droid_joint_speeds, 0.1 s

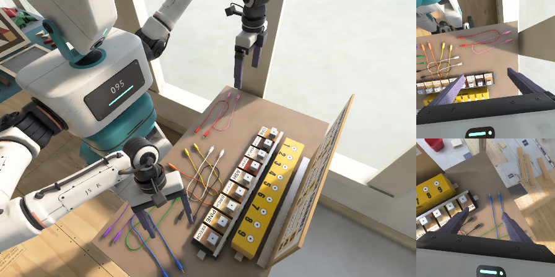R joints 109 40 -105 117 84 -89 -66, 456 -200 160, 27 -21 -94, -62 -79 0, 98. L joints -23 127 36 102 124 -90 31, 406 345 293, 0 0 -100, 0 100 0, 128. Torso joints 341. Base. Camera 655 -271 788, -35 49 -80, 84 53 -4

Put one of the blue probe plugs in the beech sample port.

[-0.17, 0.03, 0.05, -0.39, 0.29, -0.08, 0.72, 0.28, 0.00, 0.00, 0.00, 0.00, 0.00, 0.00, 0.00, 0.00, 0.000, 0.000, 0.000, 0.00]
